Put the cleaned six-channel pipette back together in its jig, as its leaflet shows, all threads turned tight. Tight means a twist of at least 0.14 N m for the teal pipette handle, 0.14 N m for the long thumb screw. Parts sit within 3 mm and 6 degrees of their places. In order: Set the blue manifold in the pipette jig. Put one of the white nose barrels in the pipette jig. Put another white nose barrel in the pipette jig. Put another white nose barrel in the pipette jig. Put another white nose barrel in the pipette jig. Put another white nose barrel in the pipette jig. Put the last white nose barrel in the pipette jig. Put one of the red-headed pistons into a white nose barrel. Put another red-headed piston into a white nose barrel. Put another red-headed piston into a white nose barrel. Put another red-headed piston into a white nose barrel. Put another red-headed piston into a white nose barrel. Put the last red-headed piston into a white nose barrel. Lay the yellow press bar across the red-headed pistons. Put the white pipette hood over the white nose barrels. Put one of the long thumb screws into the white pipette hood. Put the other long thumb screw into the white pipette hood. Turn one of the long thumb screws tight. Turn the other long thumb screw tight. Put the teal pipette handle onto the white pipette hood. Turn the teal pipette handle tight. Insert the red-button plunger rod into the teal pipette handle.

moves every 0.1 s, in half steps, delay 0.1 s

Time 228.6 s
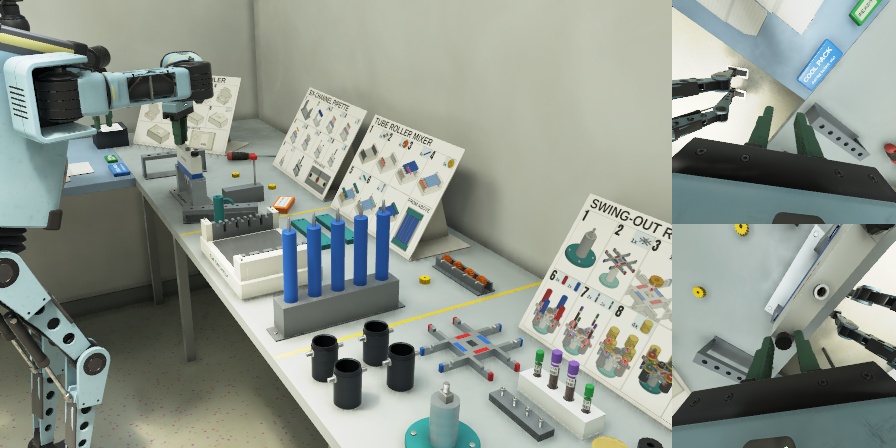C522 R380636747500600500495500400029e410576676 L313632775499600500565501576030e237585784

R500500500500390500500
R500500500500390500500
R500500500500390500500
R500500500500396500500
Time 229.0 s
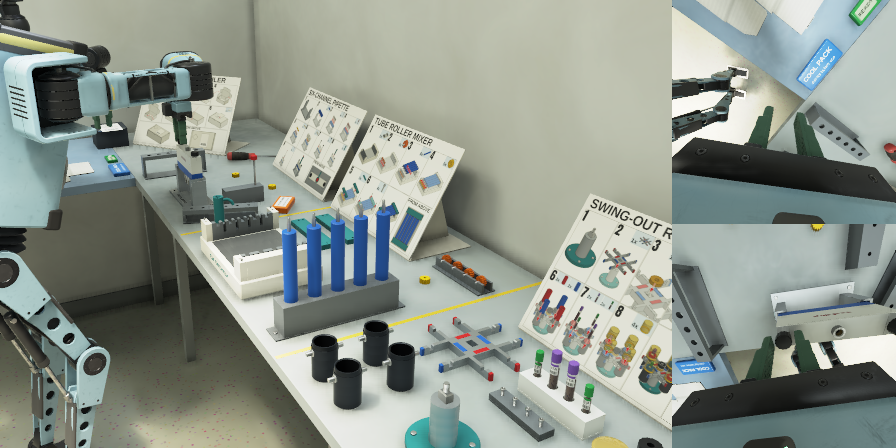C522 R380636747500600500571500429029e410577676 L313631775499600500565501576030e237585784

R500500500500436500500
R500500500500478500471
hold
hold
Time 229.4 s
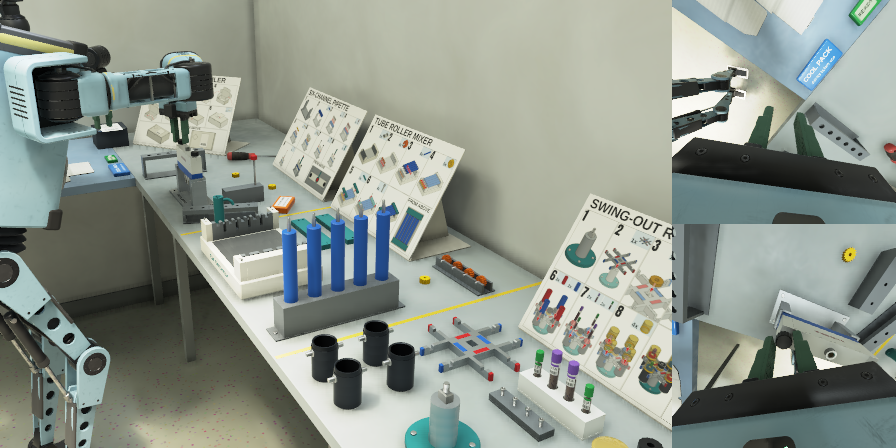C522 R380636747500600500588500452021e410577676 L313631775499600500565501576030e237585784

hold
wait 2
R500500500500546500500
R500500500500592500500
R500500500500610500500
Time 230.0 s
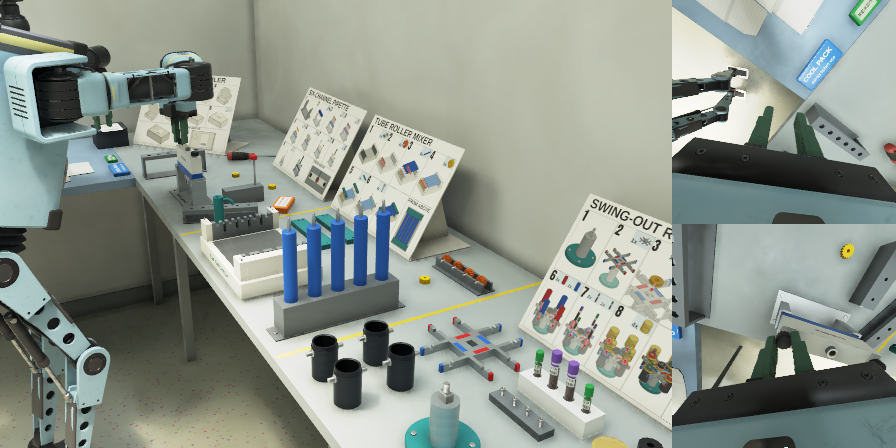C522 R380636747500600500574500433020e410577676 L313631775499600500565501576030e237585784

R500500500500612500500e499494502
R500500500500612500500
R502500499500612500500
R502500499500612500500
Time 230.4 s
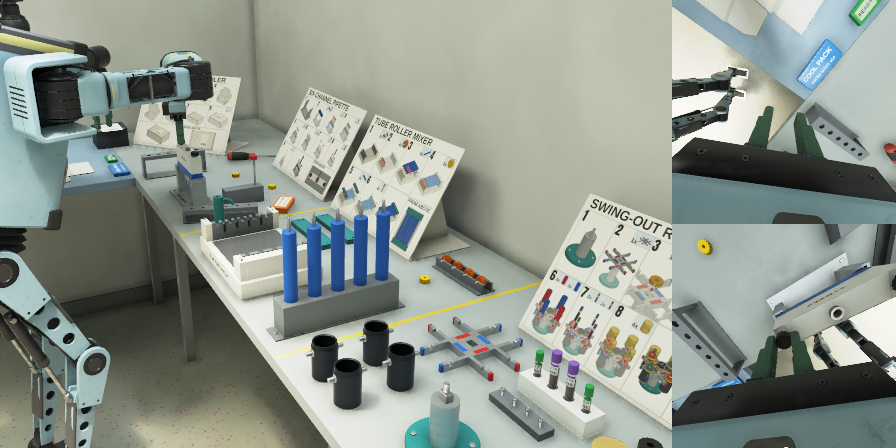C522 R380636747500600500500500400020e410576676 L313632775499600500565501576030e237585784

R502500499500612500500
R502500499501610498500
R499500498501610498500
R501500498500612500500
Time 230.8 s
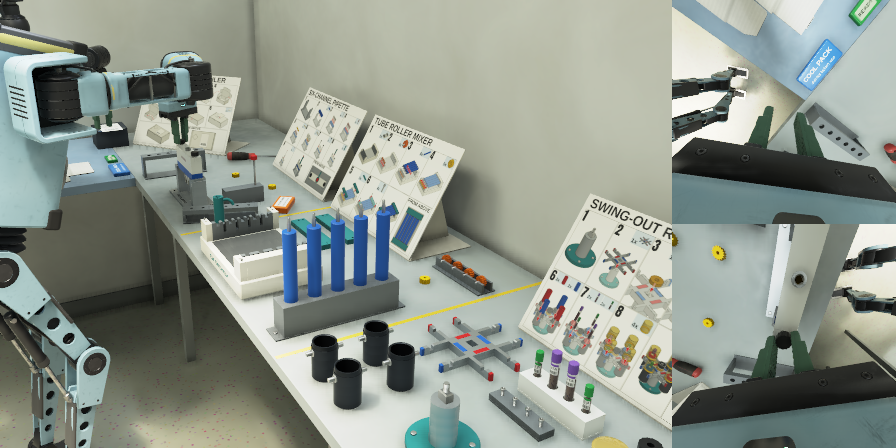C522 R380636747500600500425500433020e410577676 L313631775499600500565501576030e237585784

R502500499500612500500
R502500499499612498500
R501500498499612498500e500494500
R501500498499612498500
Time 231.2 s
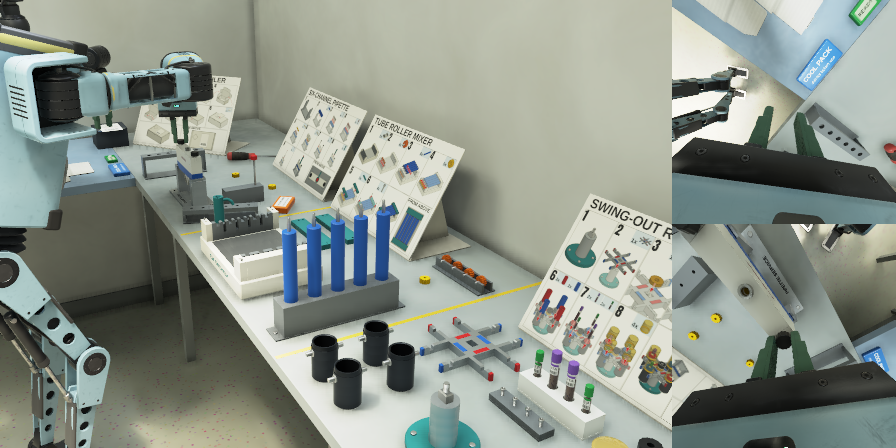C522 R380636747500600500401500512020e410577676 L313631775499600500565501576030e237585784

R502500499499612498500
R500500500499612498500
R500500500499612498500
R500500500500610500500
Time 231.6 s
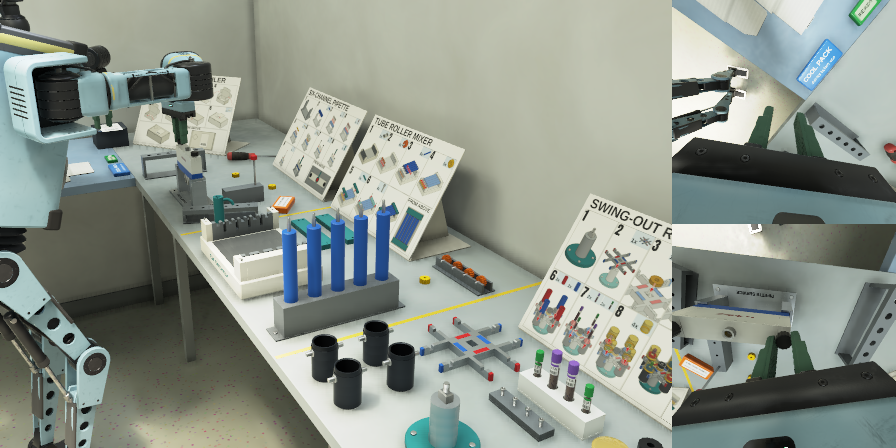C522 R380636747500600500443500582020e410577676 L313631775499600500565501576030e237585784

R500500500500612500500
R500500500499612498500
R498500501499604498500
R498500501500566500500
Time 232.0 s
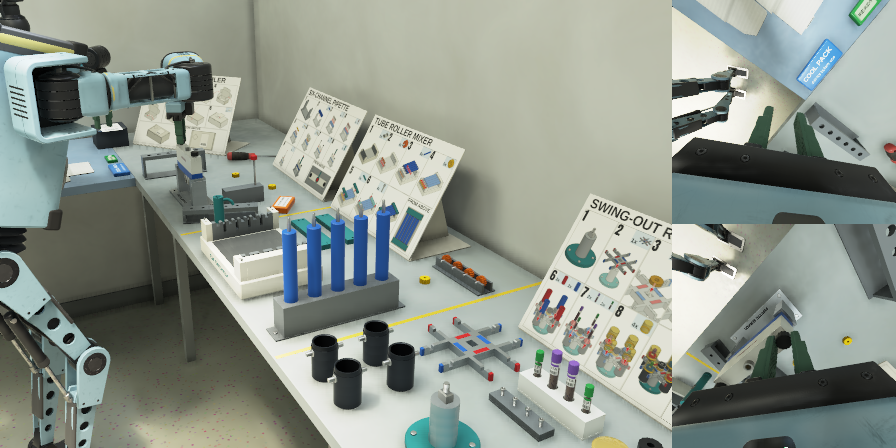C522 R380636747500600500521500598021e410577676 L313631775499600500565501576030e237585784

R500500500500526500500
hold
hold
R500500500500538500500e500492500
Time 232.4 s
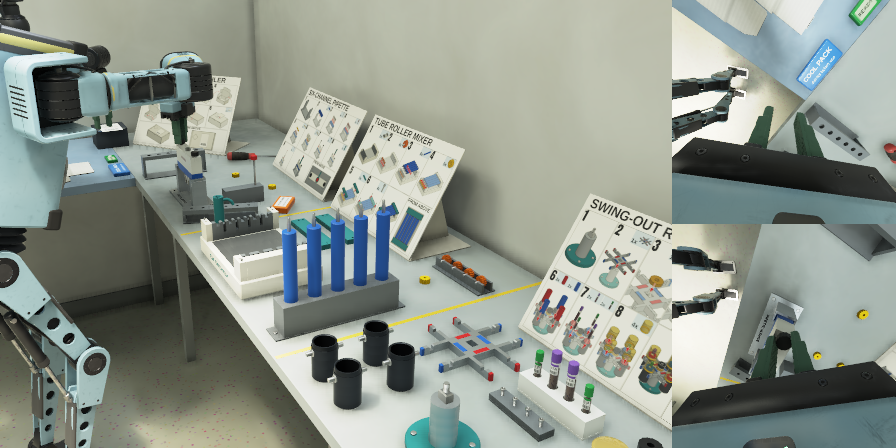C522 R380636747500600500541500591020e410577676 L313631775499600500565501576030e237585784

R500500500500568500500
R500500500500552500500
hold
hold
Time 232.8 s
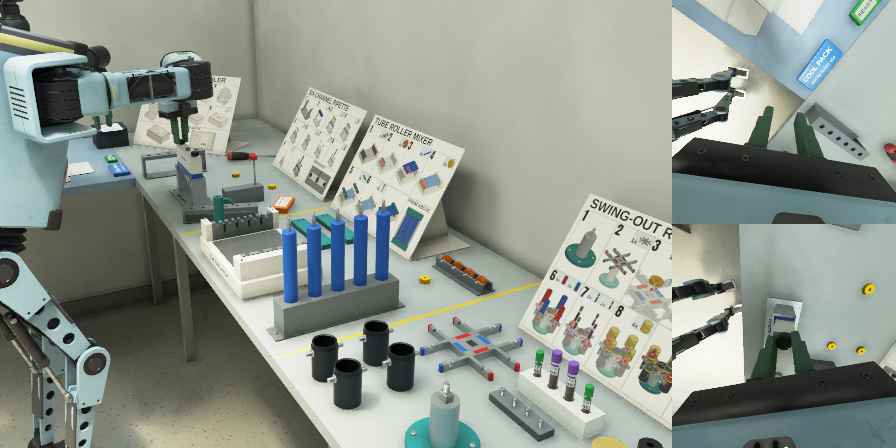C522 R380636747500600500568500573021e409576676 L313631775499600500565501576030e237585784

hold
R499500498500500500510
R499500498500500500509
hold
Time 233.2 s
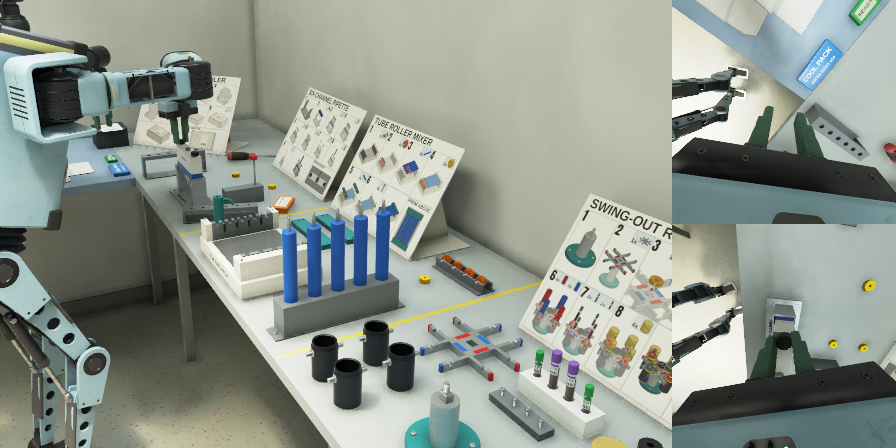C522 R380636747500600500568500573030e410576676 L313631775499600500565501576030e237585784

hold
R501500502500486500500
R500500500500458500500
R500500500500438500500
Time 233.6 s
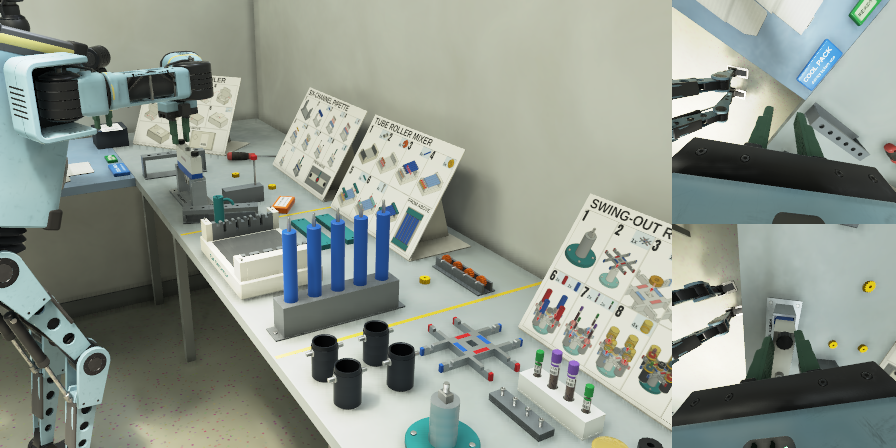C522 R380636747500600500562500578029e410576676 L313631775499600500565501576030e237585784

R500500500500430500500
R500500500500446500500
R500500500500474500500
R500500500500494500471
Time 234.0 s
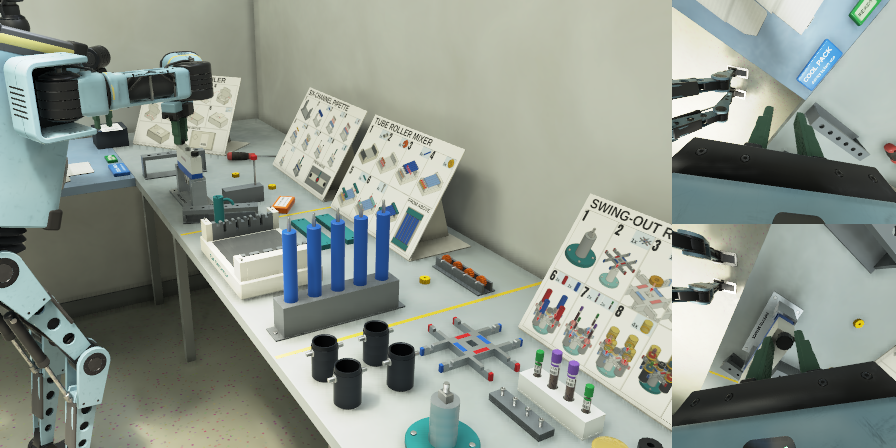C522 R380636747500600500524500597029e410576676 L313631775499600500565501576030e237585784

hold
hold
hold
hold
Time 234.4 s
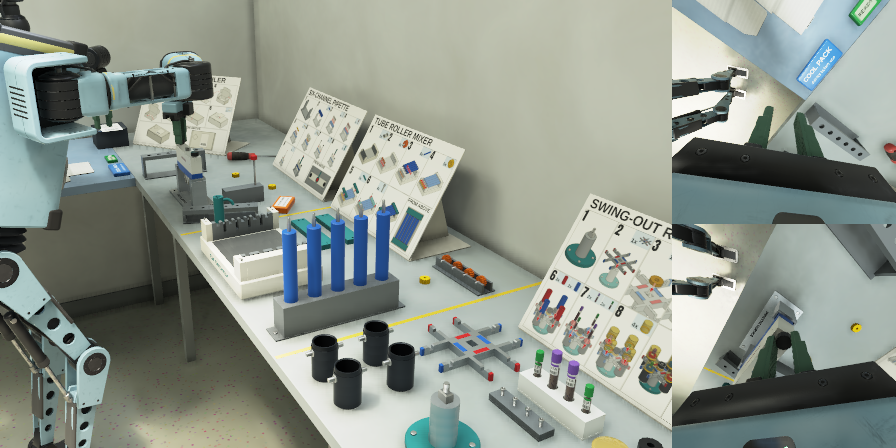C522 R380636747500600500523500597020e410576676 L313631775499600500565501576030e237585784

hold
R500500500500522500500
R500500500500540500500
R500500500500530500500
R500500500500512500500
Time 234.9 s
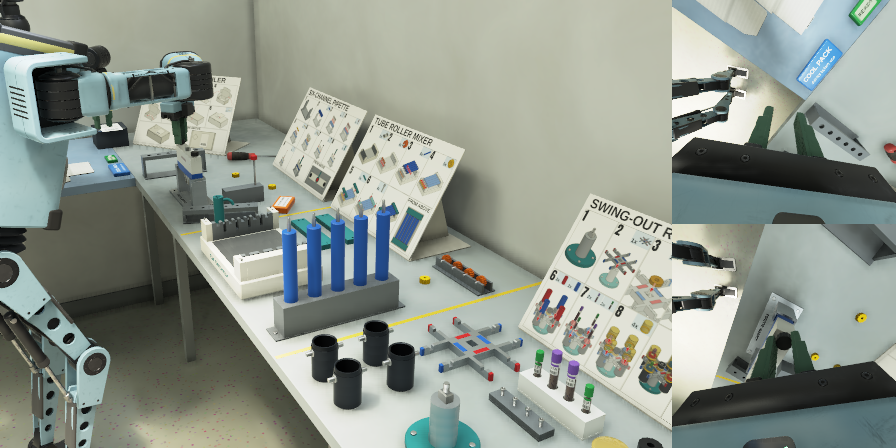C522 R380636747500600500540500592020e410576676 L313631775499600500565501576030e237585784

hold
hold
R500500500500528500500
R500500500500550500500
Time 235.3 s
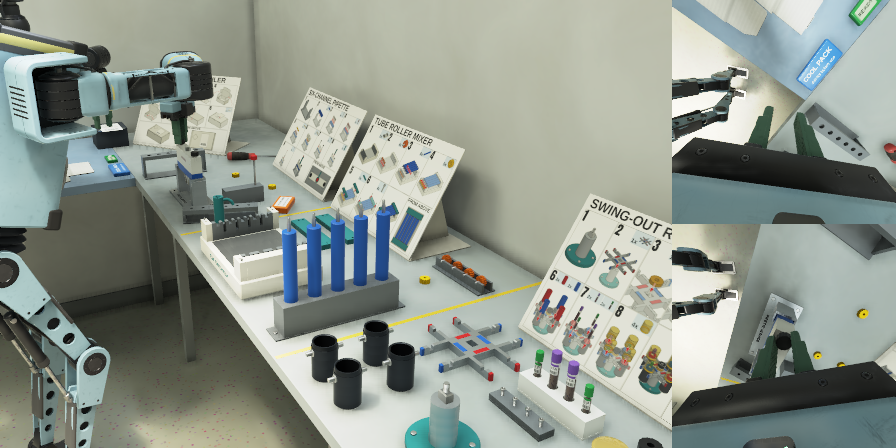C522 R380636747500600500548500588020e410576676 L313631775499600500565501576030e237585784

R500500500500536500500
R499500498500514500500
hold
hold
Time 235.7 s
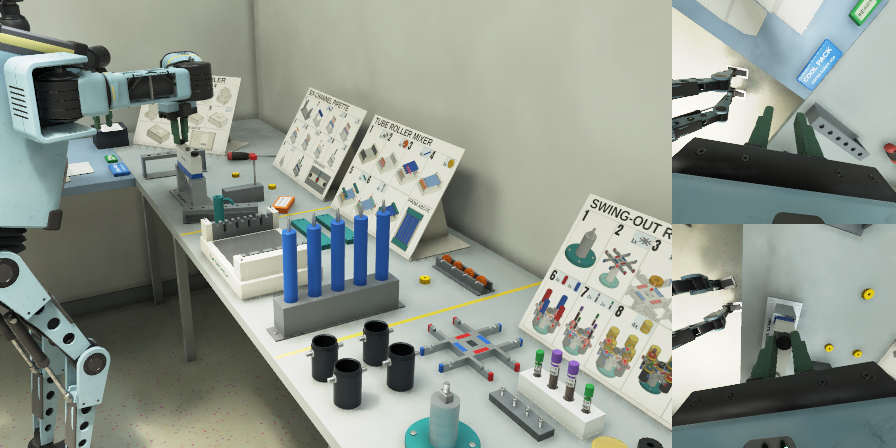C522 R380636747500600500562500579020e410577676 L313631775499600500565501576030e237585784

R502500499500514500500
R502500499500524500500
R500500500500518500500
hold
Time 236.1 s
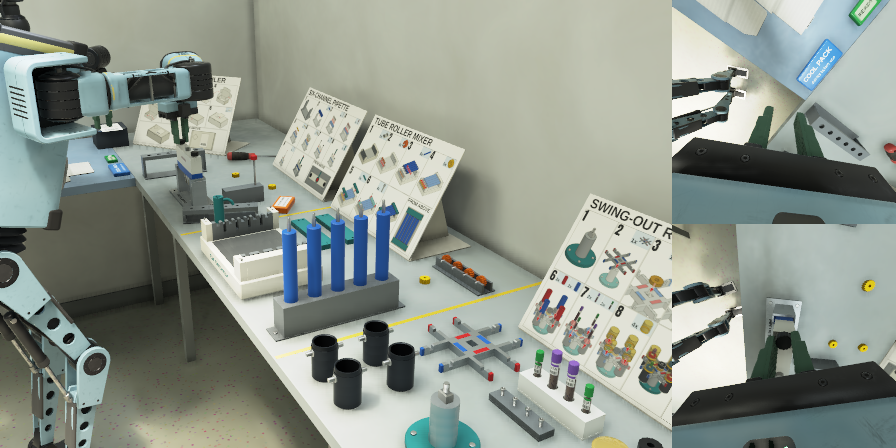C522 R380636747500600500570500572021e410577676 L313631775499600500565501576030e237585784

hold
R500500500500500500510
R500500500500500500509
hold
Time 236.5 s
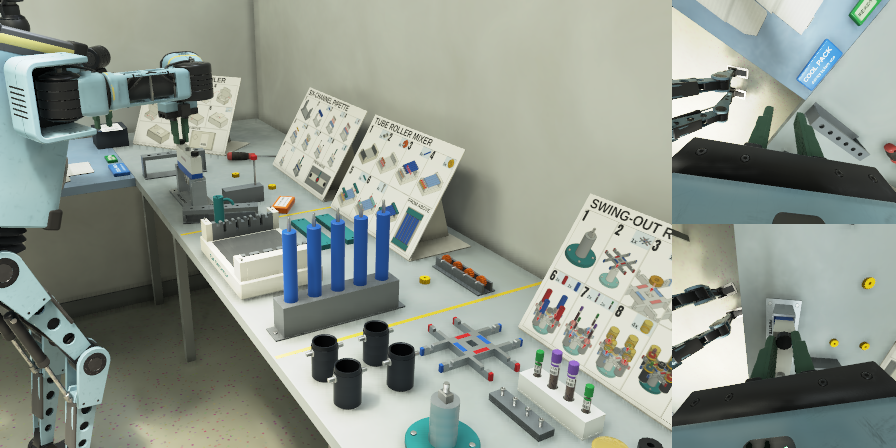C522 R380636747500600500570500571029e410577676 L313631775499600500565501576030e237585784

hold
R500500500500492500500
R500500500500452500500
R500500500498410501500
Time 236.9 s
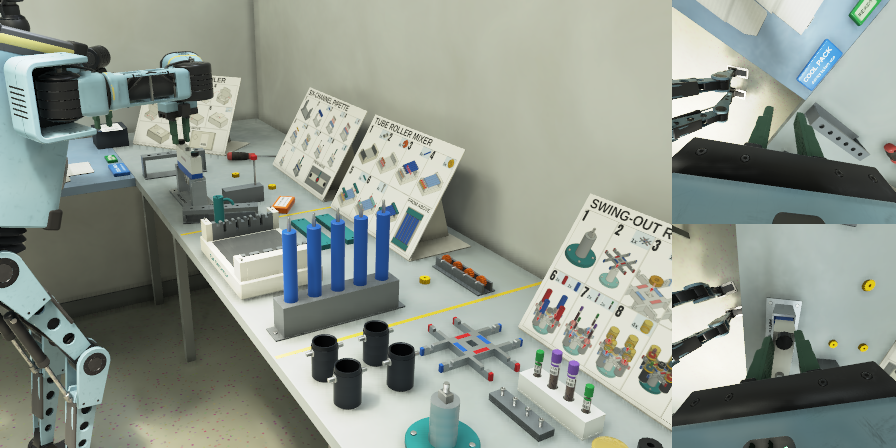C522 R380636747500600500558500581029e410577676 L313631775499600500565501576030e237585784

R500502500498390501500
R500502500500392500500
R500500500500432500500
R500500500500476500471
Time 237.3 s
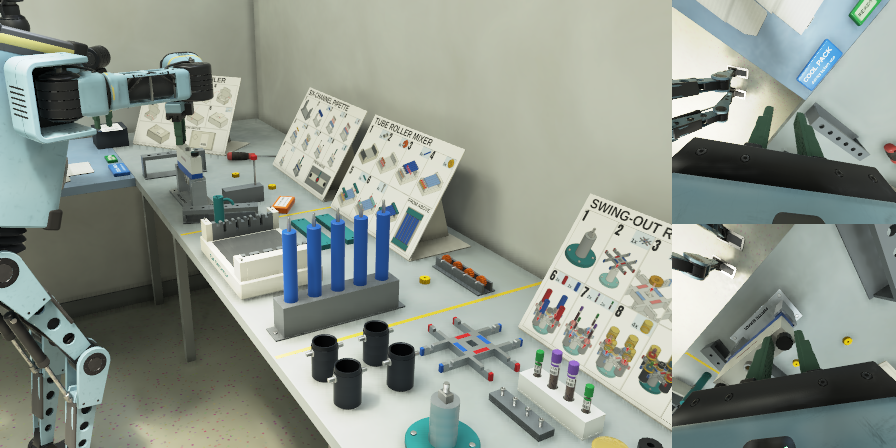C522 R380636747500600500492500600029e410577676 L313631775499600500565501576030e237585784

hold
hold
hold
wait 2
R500500500500518500500
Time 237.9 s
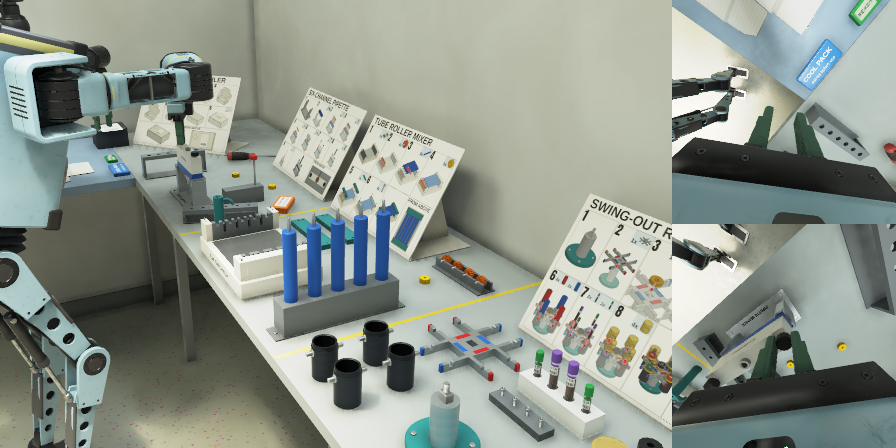C522 R380636747500600500491500600020e410577676 L313631775499600500565501576030e237585784

R500500500500536500500
R500500500500542500500
R500500500500540500500
R500500500500530500500
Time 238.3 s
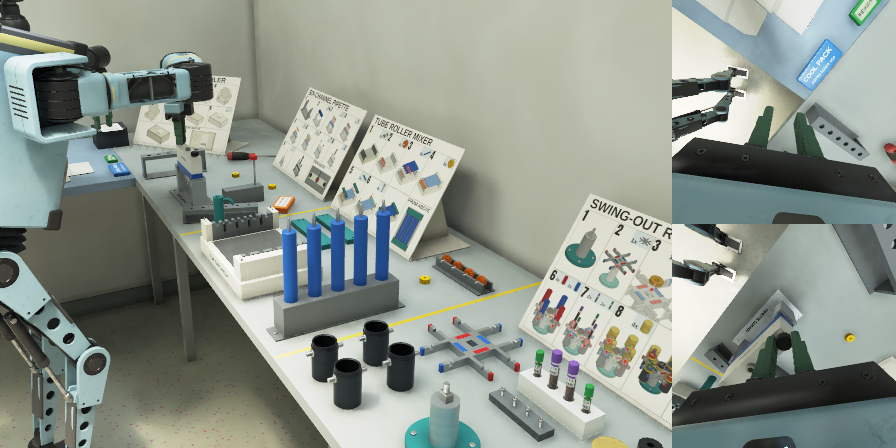C522 R380636747500600500515500599021e410577676 L313631775499600500565501576030e237585784

R500500500500520500500
R500500500500516500500
R500500500500498500500
hold
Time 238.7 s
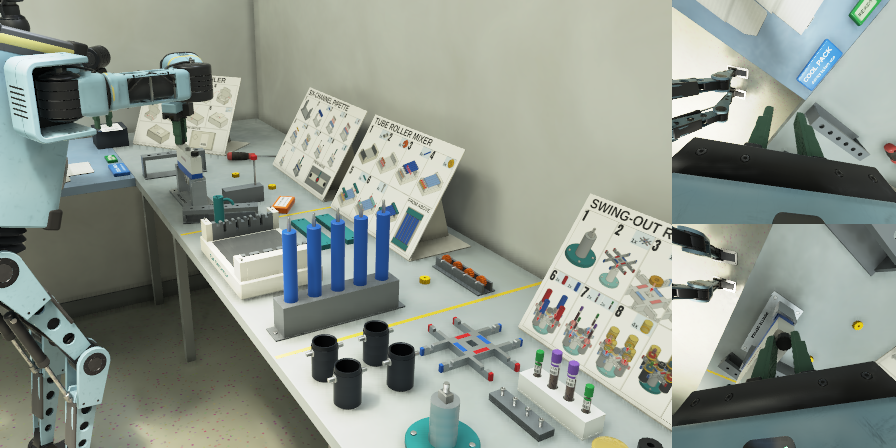C522 R380636747500600500528500596020e410577676 L313631775499600500565501576030e237585784

hold
R500500500500498500500
hold
R500500500500506500500
R500500500500532500500
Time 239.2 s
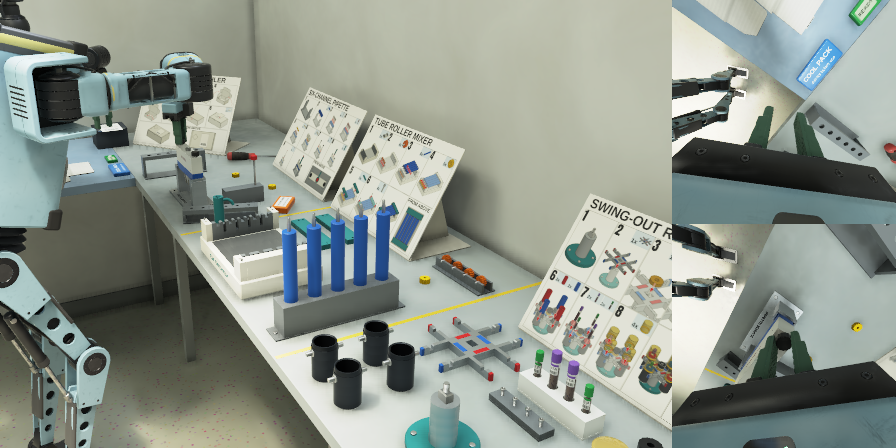C522 R380636747500600500524500597020e410577676 L313631775499600500565501576030e237585784

R500500500500550500500
R500500500500536500500
R500500500500514500500
hold
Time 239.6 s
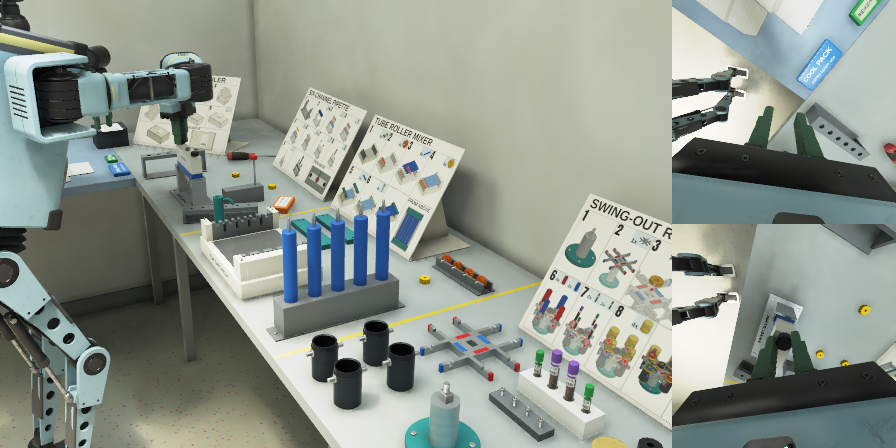C522 R380636747500600500548500588020e410577676 L313631775499600500565501576030e237585784

hold
R500500500500500500514
hold
hold
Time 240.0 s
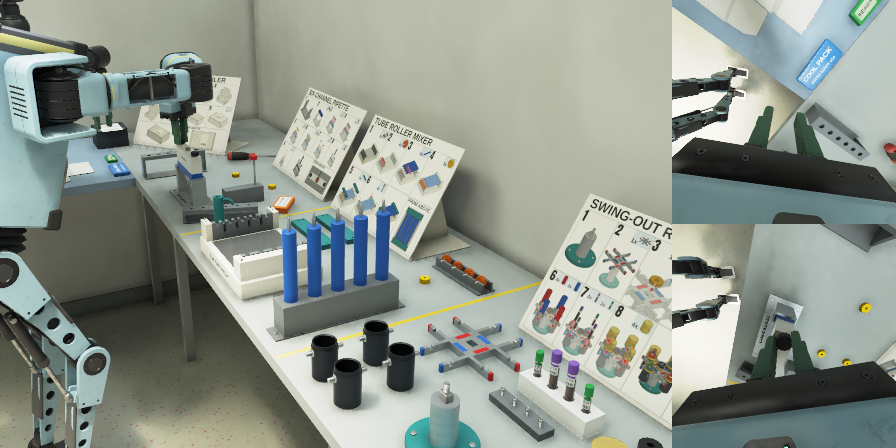C522 R380636747500600500548500588034e410577676 L313631775499600500565501576030e237585784

hold
R500494500
R501474498500498500500
R504456493500490500524
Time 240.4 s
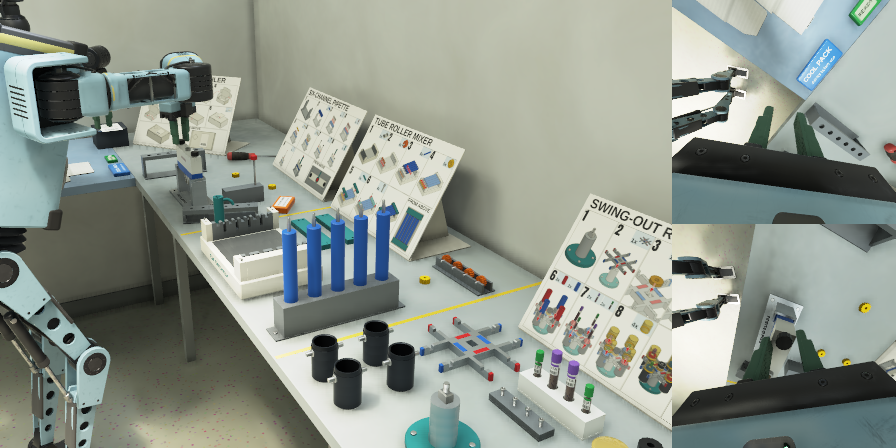C522 R380634747500600500548500588034e410576676 L313632775499600500565501576030e237585784

R511454480500472500500
R517464466500456500500
R524482453500438500500
R528500446498426501500
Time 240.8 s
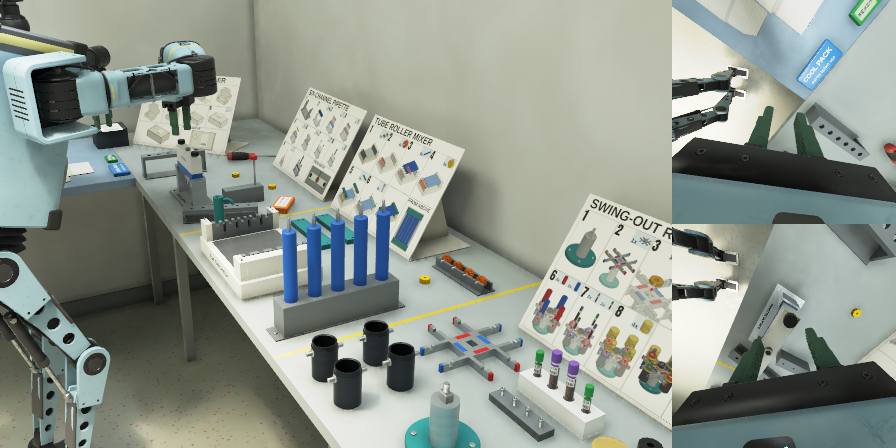C522 R384626740501600501517499599058e415572669 L313631775499600500565501576030e237585784

R529510443498422501500
R531510443498420501500
R531508443498420501500
R531508443499422502500
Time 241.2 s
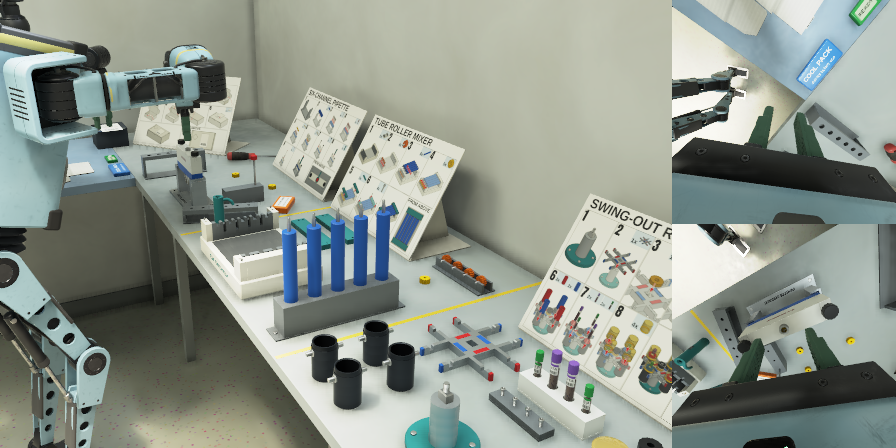C522 R391628727501600500459500591058e422574658 L313631775499600500565501576030e237585784

R531508443501420502500
R529508442500420500500e524500439
R529508442500420500500e520498440
R531508443498420501500e518500441
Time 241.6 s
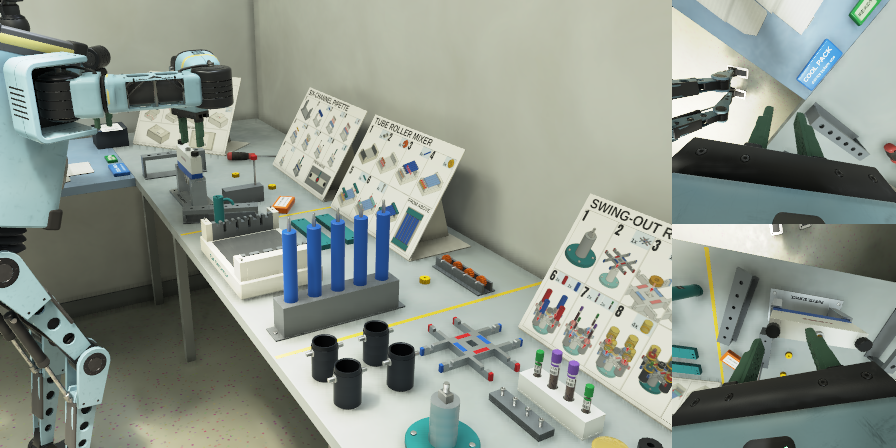C522 R397630715500600501414500551058e428574644 L313631775499600500565501576030e237585784

R531512443498422501500
R531510443500420500500
R531508443500420500500
R531508441498420501500
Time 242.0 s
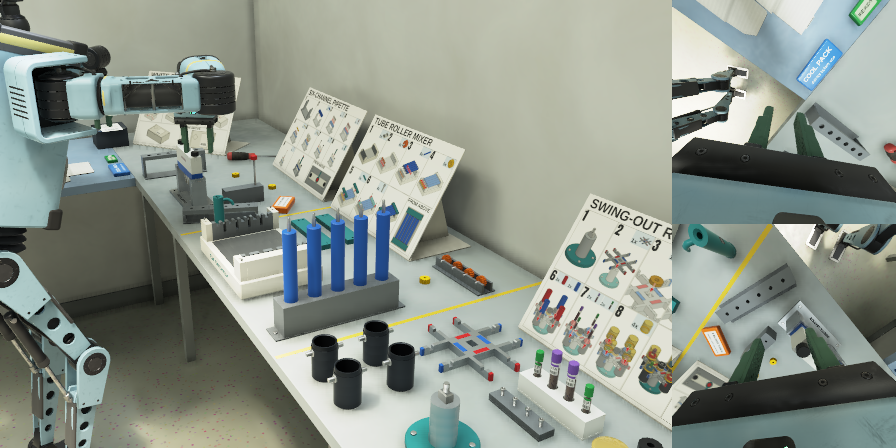C522 R404632702500600500400500494058e431576630 L313631775499600500565501576030e237585784

R531508441498420501500
R531508443500422500500
R529508443501422502500e499496434
R529508443501420502500
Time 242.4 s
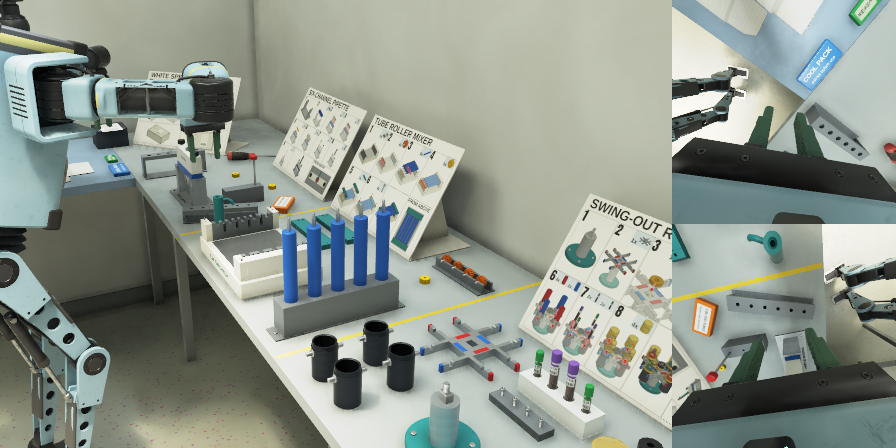C522 R411634689500600500421500438058e432576615 L313631775499600500565501576030e237585784

R531508443500420500500
R531508441500420500500
R531508441500420500500
R530512445500424500500
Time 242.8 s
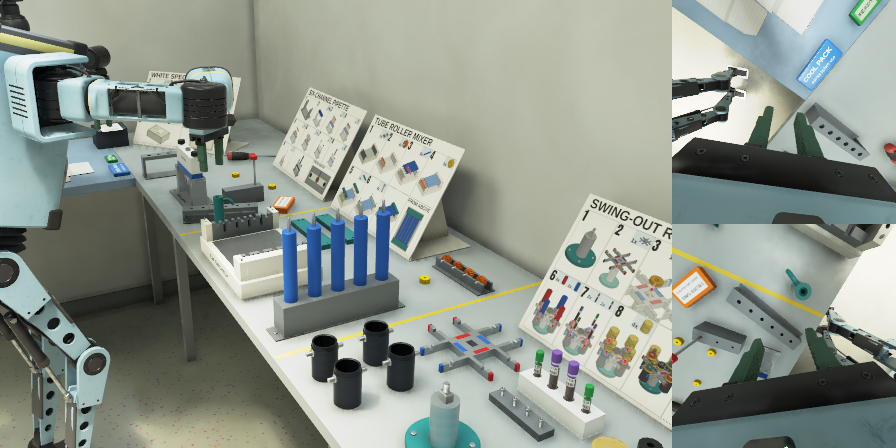C522 R417635676500600501470501405058e429577600 L313631775499600500565501576030e237585784

R526524455498436501500
R519538465498450501500
R508544479500472500500
R504538493499490498500
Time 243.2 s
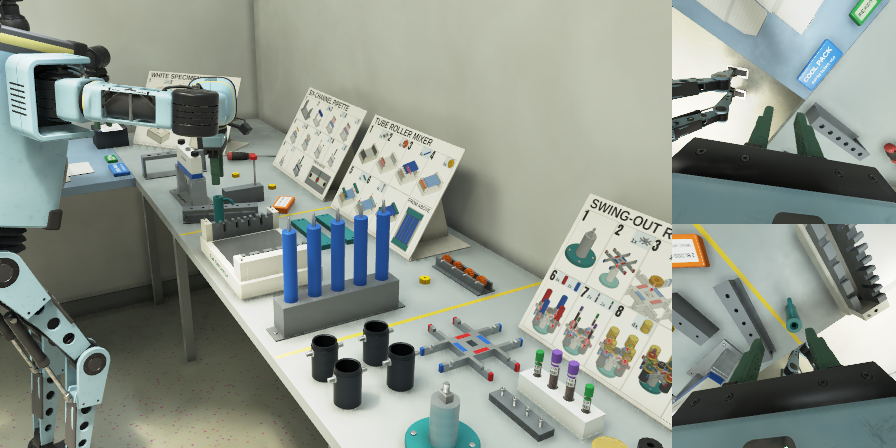C522 R421643669499600500507500400058e427579593 L313631775499600500565501576030e237585784

R501522498499496498500
hold
hold
R499502498
R501512489500492500500
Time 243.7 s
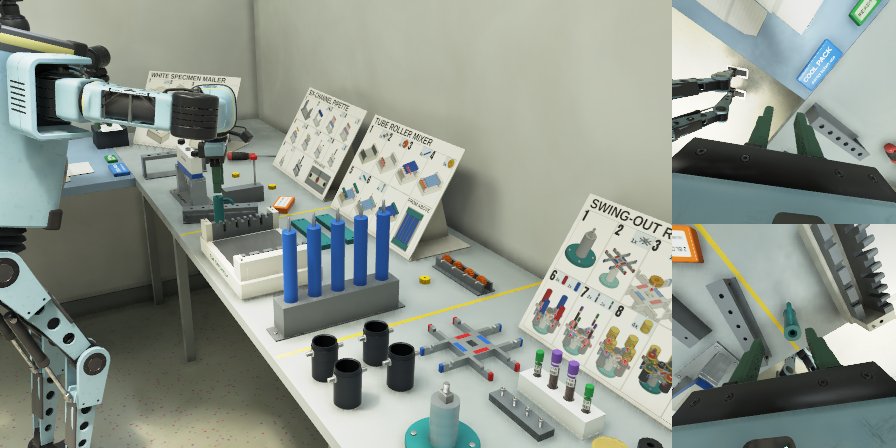C522 R422645668500600500509500400058e427580592 L313631775499600500565501576030e237585784

R501526481500482500500
R501540483500482500500
R501548489500488500500e499504498
R501544496
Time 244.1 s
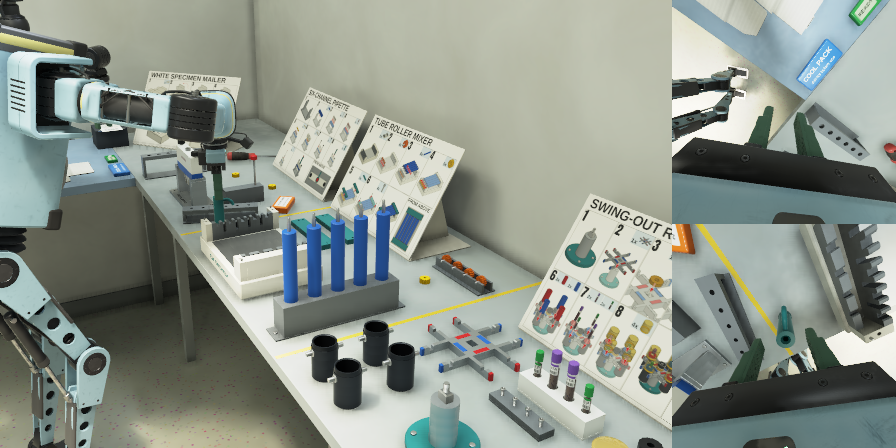C522 R422652665500600500519500402058e426581591 L313631775499600500565501576030e237585784

R500536500
R500522500
hold
R500500500
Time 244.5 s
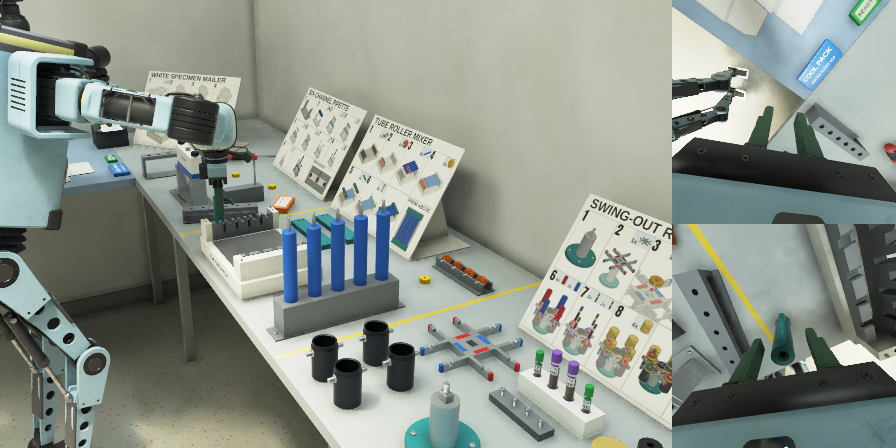C522 R422658665500600500520500402058e426582591 L313631775499600500565501576030e237585784

hold
R500500500500500500460
R500500500500500500460
R500500500500500500460
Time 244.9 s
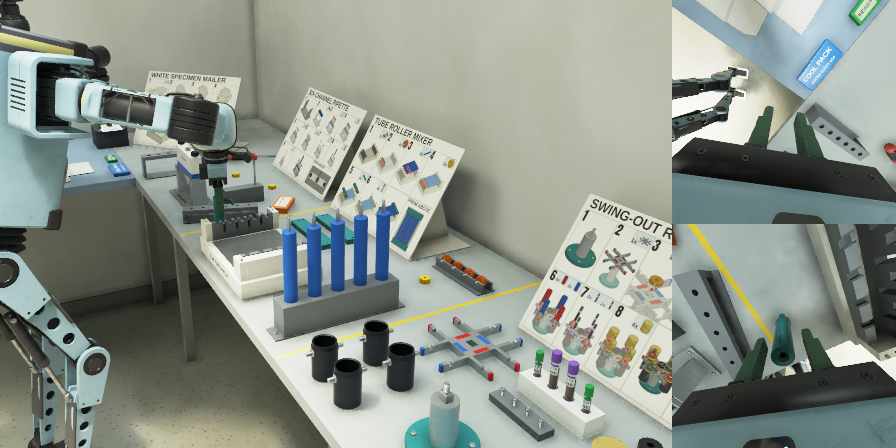C522 R422658665500600500520500402034e426582591 L313631775499600500565501576030e237585784

R500500500500500500466
hold
hold
R500496500
R496478501
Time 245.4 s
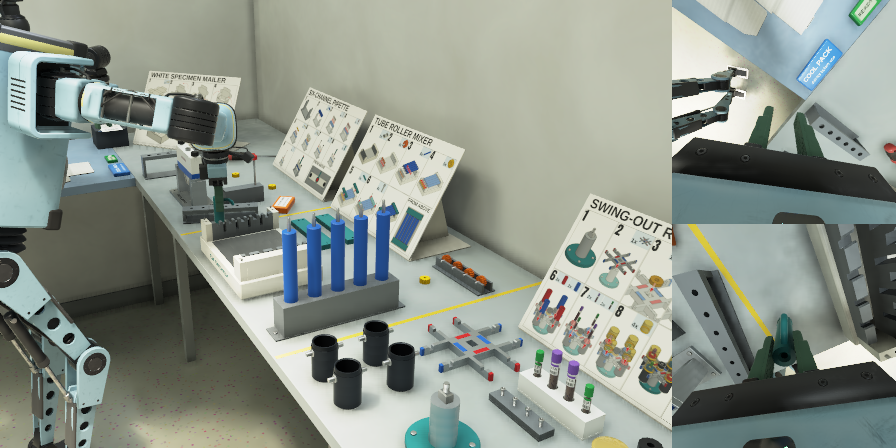C522 R422658665500600500520500402026e426582591 L313631775499600500565501576030e237585784

R490460507500498500500
R469450522500494500500
R445446539500490500500
R428446552500488500500
